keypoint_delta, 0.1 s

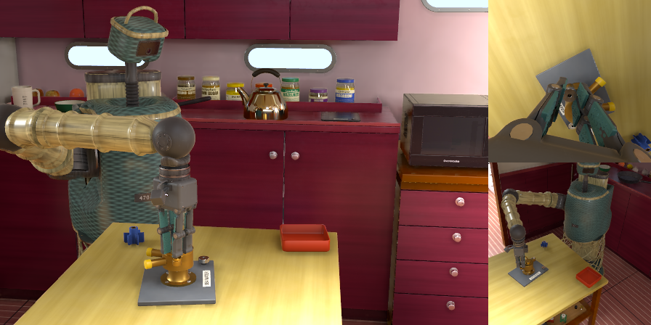R -142 495 1250, 0 100 -1, -78 0 63, 21. Base. Camera 610, 0 24 97, 100 0 0

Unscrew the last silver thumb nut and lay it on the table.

R501501501502501519497501483 B500500500
